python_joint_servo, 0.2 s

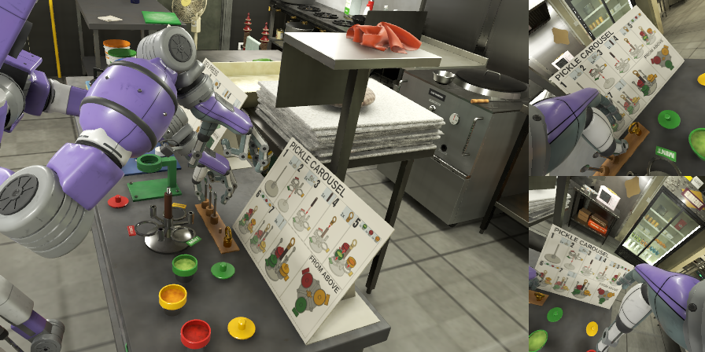R joints 122 46 -62 99 -108 100 -133, 541 -196 363, 0 0 -100, 100 0 0, 96, tips 15 -12 123, 23 106 124, 6 106 125, -10 40 66. L joints 90 25 -63 107 37 -96 63, 541 23 148, 2 -1 -100, -100 6 -2, 38, tips 15 -21 124, 23 -73 125, 7 -74 125, -10 -40 66. Torso joints 452. Base. Camera 454 -907 748, 19 85 -49, 98 -16 11
right.servo_j([2.138, 0.805, -1.082, 1.731, -1.882, 1.741, -2.326])
right.gripper.move(0.096)
right.move_thumb(0.015, -0.012, 0.123)
right.move_index(0.023, 0.106, 0.124)
right.move_middle(0.006, 0.106, 0.125)
right.move_ring(-0.010, 0.040, 0.066)
left.servo_j([1.573, 0.429, -1.099, 1.873, 0.651, -1.669, 1.092])
left.gripper.move(0.038)
left.move_thumb(0.015, -0.021, 0.124)
left.move_index(0.023, -0.073, 0.125)
left.move_middle(0.007, -0.074, 0.125)
left.move_ring(-0.010, -0.040, 0.066)
torso.move(0.452)
base.move(0.000, 0.000, 0.000)

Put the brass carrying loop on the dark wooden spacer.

right.servo_j([2.138, 0.805, -1.081, 1.731, -1.881, 1.741, -2.326])
right.move_middle(0.005, 0.106, 0.125)
left.servo_j([1.566, 0.360, -1.154, 1.701, 0.571, -1.600, 1.129])
